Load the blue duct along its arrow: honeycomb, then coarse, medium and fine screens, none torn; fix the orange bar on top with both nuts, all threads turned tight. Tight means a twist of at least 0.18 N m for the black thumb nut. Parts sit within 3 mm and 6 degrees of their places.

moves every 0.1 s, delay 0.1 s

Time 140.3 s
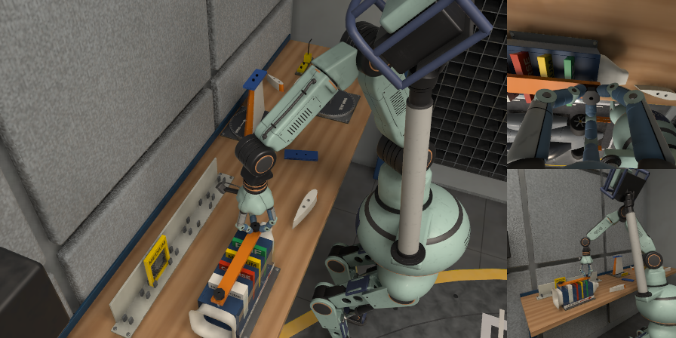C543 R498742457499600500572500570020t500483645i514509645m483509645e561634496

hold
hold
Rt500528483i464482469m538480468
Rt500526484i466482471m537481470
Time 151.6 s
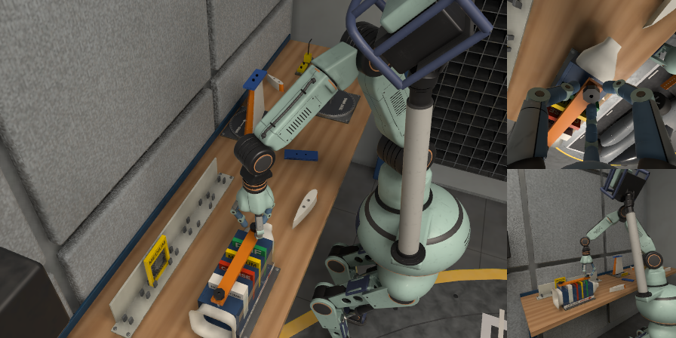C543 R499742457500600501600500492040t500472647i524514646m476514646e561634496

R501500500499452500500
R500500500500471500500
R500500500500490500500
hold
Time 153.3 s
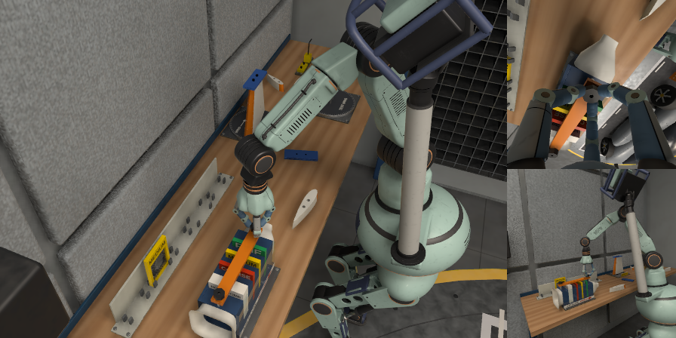C543 R499742457500600500582500443020t500482644i515510644m485510644e561634496

R500499501501554500500i468480473
R500499501500555500500i468479473m531479473
R500498501500555500500
R500498501501554500500
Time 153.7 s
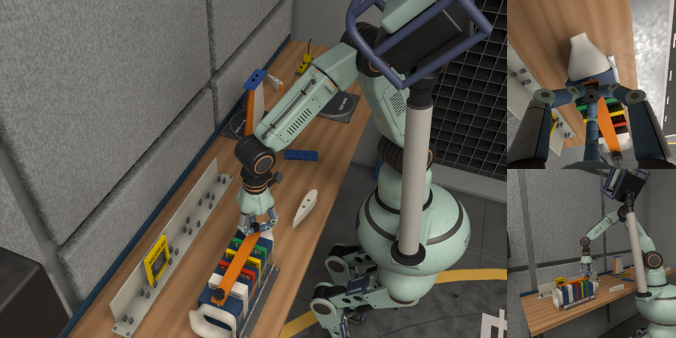C543 R499742457500600501524501403020t500482644i515510644m485510644e561634495

R500499501501554500500
R501499501500553500500
R501498501500554500500
R501498501500554500500
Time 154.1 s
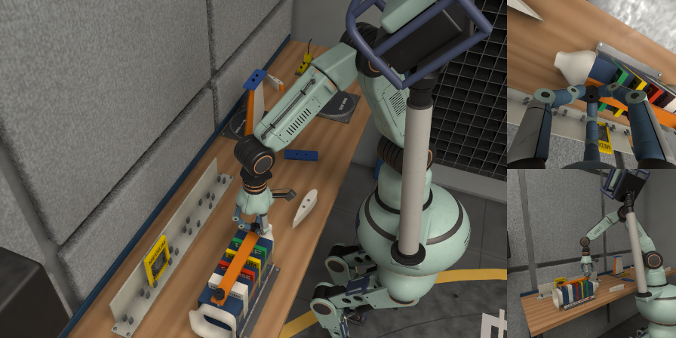C543 R499742457501600500437501422020t500482644i515510644m485510644e561634496

R501499501501554500500
R501499501501555500500
R501498501500554500500
R502498501500554500500
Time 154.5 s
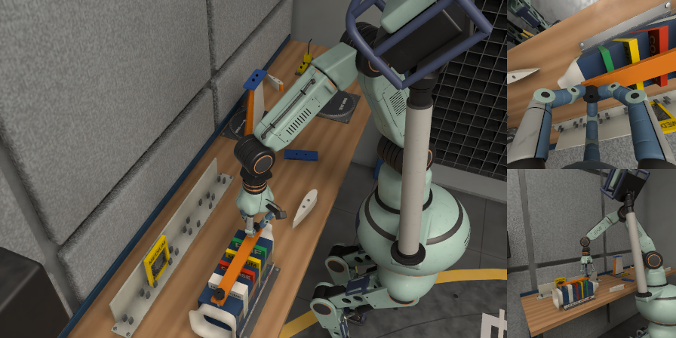C543 R499742457500600501400501493020t500482644i515510644m486510644e561634496

R502499500500554500500
R502499500500554500500t500526484i468479473m530478474
R501498500500555500500
R501499500501554499500
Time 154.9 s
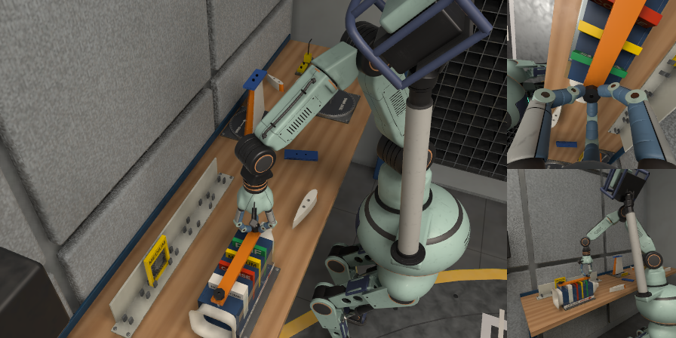C543 R499742457500600500426500568020t500482644i515510644m486509644e561634496

R501499499500554499500
R501499499500554500500
R501499499501554500500
R501499499501554500500
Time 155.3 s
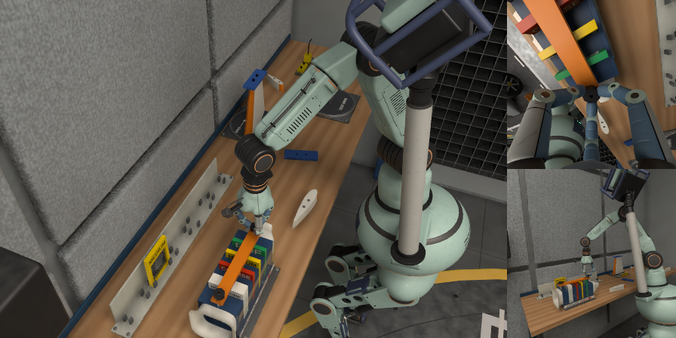C543 R499742457500600500499500600020t500482644i515510644m485509644e561634496

R500499499500554500500i469478473
R500499499500551500500
R500499499500532500500
hold
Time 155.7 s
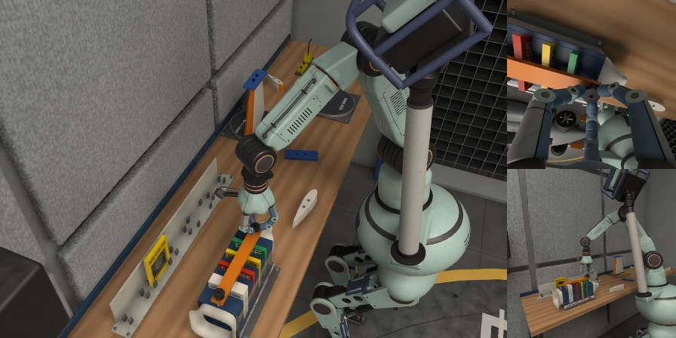C543 R499742457500600500568500574020t500482644i516509644m486509644e561634496

hold
hold
R500498500500498500500t500514493i482488489m516487489
R500498500500496500500t500501500i499500500m501500500
